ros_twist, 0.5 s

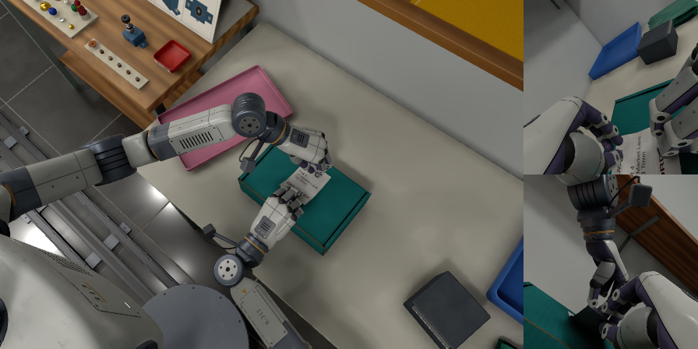R 495 -125 912, 86 -12 -50, 50 -3 86, 0, tips 15 40 123, 24 51 125, 6 51 125, -10 43 56, -22 41 51. L 573 -136 912, 8 -24 -97, -30 92 -25, 2, tips 15 -38 124, 24 -55 125, 6 -55 125, -10 -40 66, -22 -39 60. Base. Camera 224 -277 1760, 29 26 -92, 56 -83 -6

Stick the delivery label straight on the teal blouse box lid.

right_twist: {linear: {x: 0.000, y: 0.000, z: -0.001}, angular: {x: 0.00, y: 0.00, z: 0.00}}
right_gripper: {position: 0.000}
right_thumb: {thumb_x: 0.000, thumb_y: 0.000, thumb_z: 0.000}
right_index: {index_x: 0.000, index_y: 0.000, index_z: 0.000}
right_middle: {middle_x: 0.000, middle_y: 0.000, middle_z: 0.000}
right_ring: {ring_x: 0.000, ring_y: 0.000, ring_z: 0.000}
right_little: {little_x: 0.000, little_y: 0.000, little_z: 0.000}
left_twist: {linear: {x: -0.042, y: 0.002, z: -0.033}, angular: {x: 0.00, y: 0.00, z: 0.00}}
left_gripper: {position: 0.002}
left_thumb: {thumb_x: 0.000, thumb_y: 0.000, thumb_z: 0.000}
left_index: {index_x: 0.000, index_y: 0.000, index_z: 0.000}
left_middle: {middle_x: 0.000, middle_y: 0.000, middle_z: 0.000}
left_ring: {ring_x: 0.000, ring_y: 0.000, ring_z: 0.000}
left_little: {little_x: 0.000, little_y: 0.000, little_z: 0.000}
cmd_vel: {linear: {x: 0.000, y: 0.000}, angular: {z: 0.000}}
